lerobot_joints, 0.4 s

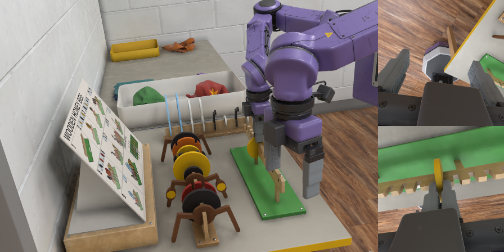R joints 123 75 45 132 -66 -89 99, 373 -275 128, 0 0 -100, -31 -95 0, 8. L joints 137 6 26 72 1 -84 48, 589 141 288, 0 0 -100, 0 -100 0, 94. Torso joints 714. Base. Camera 982 625 688, -36 -83 -42, -90 43 -10
{"right_j1.pos": 123.4, "right_j2.pos": 74.8, "right_j3.pos": 44.7, "right_j4.pos": 132.2, "right_j5.pos": -66.2, "right_j6.pos": -89.3, "right_j7.pos": 99.0, "right_grip.pos": 9, "left_j1.pos": 136.5, "left_j2.pos": 5.7, "left_j3.pos": 26.1, "left_j4.pos": 71.7, "left_j5.pos": 1.3, "left_j6.pos": -83.8, "left_j7.pos": 48.2, "left_grip.pos": 100, "t1.pos": 713.8, "forward.pos": 0.0, "left.pos": 0.0, "turn_left.pos": 0.0}

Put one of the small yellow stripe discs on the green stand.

{"right_j1.pos": 121.8, "right_j2.pos": 73.9, "right_j3.pos": 44.1, "right_j4.pos": 131.1, "right_j5.pos": -67.4, "right_j6.pos": -87.1, "right_j7.pos": 98.3, "right_grip.pos": 0, "left_j1.pos": 136.0, "left_j2.pos": 5.4, "left_j3.pos": 26.1, "left_j4.pos": 70.9, "left_j5.pos": 1.5, "left_j6.pos": -84.3, "left_j7.pos": 48.3, "left_grip.pos": 100, "t1.pos": 713.2, "forward.pos": 0.1, "left.pos": 0.0, "turn_left.pos": 0.0}
